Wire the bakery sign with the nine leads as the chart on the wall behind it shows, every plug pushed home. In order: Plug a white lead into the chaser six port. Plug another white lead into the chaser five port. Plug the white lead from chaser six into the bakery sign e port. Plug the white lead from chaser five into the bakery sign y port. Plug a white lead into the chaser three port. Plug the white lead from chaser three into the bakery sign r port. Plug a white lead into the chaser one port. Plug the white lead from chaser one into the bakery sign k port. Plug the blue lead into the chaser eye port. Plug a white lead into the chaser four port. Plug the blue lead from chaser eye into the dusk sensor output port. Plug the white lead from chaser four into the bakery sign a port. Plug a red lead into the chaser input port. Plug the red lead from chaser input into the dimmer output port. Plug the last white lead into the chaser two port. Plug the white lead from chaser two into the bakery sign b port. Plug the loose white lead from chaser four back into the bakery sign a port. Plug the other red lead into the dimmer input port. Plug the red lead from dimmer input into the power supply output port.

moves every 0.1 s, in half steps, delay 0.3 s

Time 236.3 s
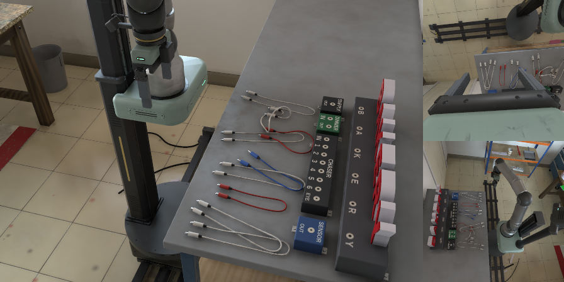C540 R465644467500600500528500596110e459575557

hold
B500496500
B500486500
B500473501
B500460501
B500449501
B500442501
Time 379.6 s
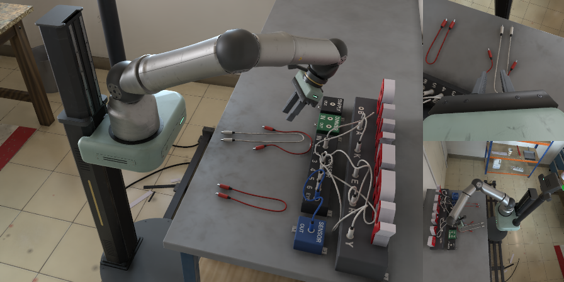C540 R550707524450586492484500599030e512626478

R479526493497492511500
R491514496498496507500
R496504499
hold
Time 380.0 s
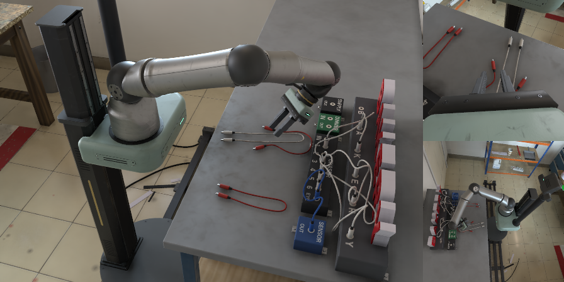C540 R539720521434573480471500596030e518636480

R500500500
hold
hold
R487510498500498500491
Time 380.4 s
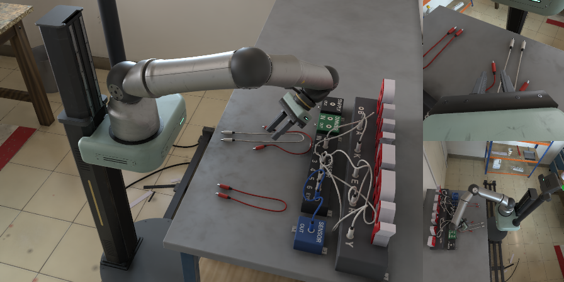C540 R538722520433571478469500595030e518638480

R473520493500496500500
R466528489500494500500
R468534489e495508483
R477532492500498500500e498512486
R486526496500498500500e502514493
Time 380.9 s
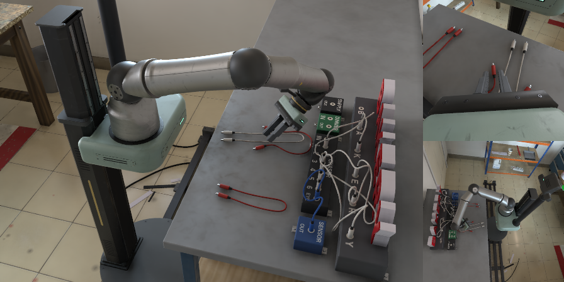C540 R534725519433571477467500595021e518638479

R495516497
R498508499
R500504500
hold
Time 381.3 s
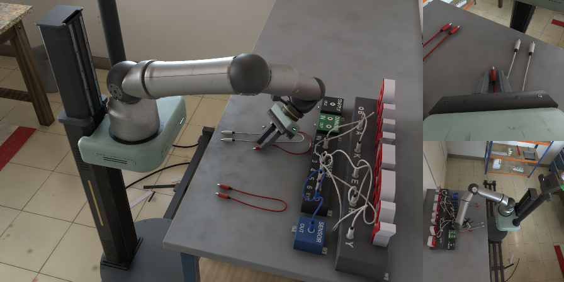C540 R530732518433571476465500594021e518640477

hold
R500500500500500500479
hold
hold
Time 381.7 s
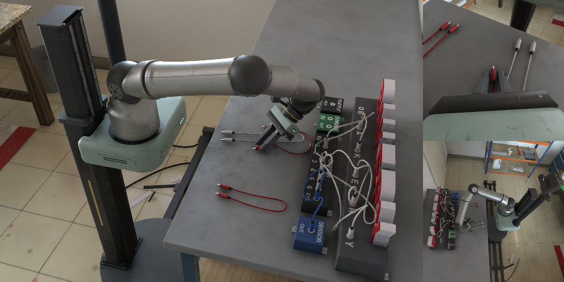C540 R530732518433571476465500594021e518641477

hold
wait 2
R505482503503504495500
R510464505503508489500
R514456506505514482500
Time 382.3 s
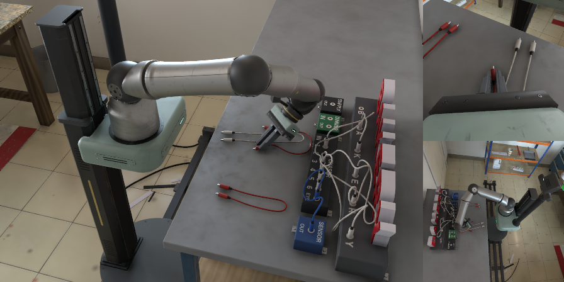C540 R530732518433571476465500594011e518641477

R521456507508518477500e463454473
R523468506507520473500e463460471
R523484506506520471500
R526490505504520472500
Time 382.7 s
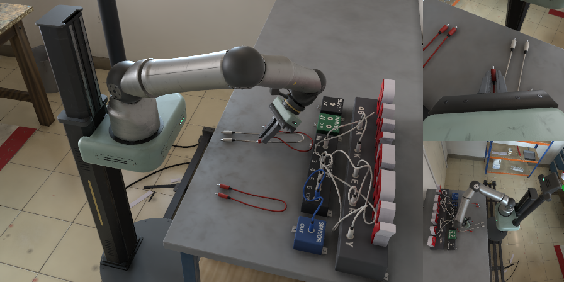C540 R532725519440578483473500596011e514634475

R526490503504520472500
R526490505504520472500
R526492503502520470500
R525492501500520471500e471468492
